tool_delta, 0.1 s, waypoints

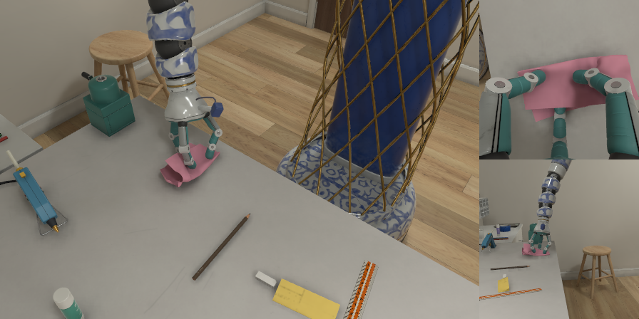R -93 599 631, 14 93 -34, -93 0 -37, 41, tips 0 -29 146, 26 15 146, -22 15 143. Camera 618, 0 69 72, 100 -1 0

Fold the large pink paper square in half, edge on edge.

R498502503494500499503t500501500i501502500m493502503
